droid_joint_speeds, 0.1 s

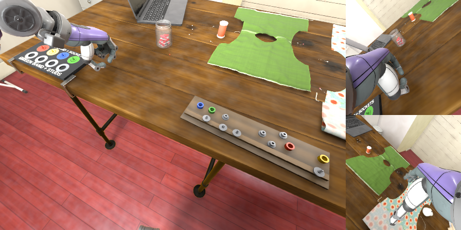R joints 151 69 -76 97 -92 96 -152, 500 -352 310, 0 0 -100, 100 0 0, 96, tips 15 -12 123, 21 106 124, 4 106 125, -13 107 122. L joints 97 77 -63 115 74 -55 17, 528 284 52, 7 -3 -100, -92 38 -7, 1, tips 18 -35 107, 18 -60 108, 6 -43 74, -10 -40 66. Torso joints 334. Base. Head 11 55. Camera 182 14 353, 56 11 -82, 20 -98 0

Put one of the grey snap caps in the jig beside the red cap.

[0.00, 0.00, 0.00, 0.00, 0.00, 0.00, 0.00, 0.00, 0.000, 0.000, 0.000, 0.000, 0.000, 0.000, 0.000, 0.000, 0.000, 0.000, 0.000, 0.000, -0.02, -0.31, 0.03, 0.48, -0.39, -0.30, 0.56, 0.98, 0.000, 0.000, 0.000, 0.000, 0.000, 0.000, 0.000, 0.000, 0.000, 0.000, 0.000, 0.000, 0.000, 0.000, 0.000, 0.00, 0.00, 0.00]
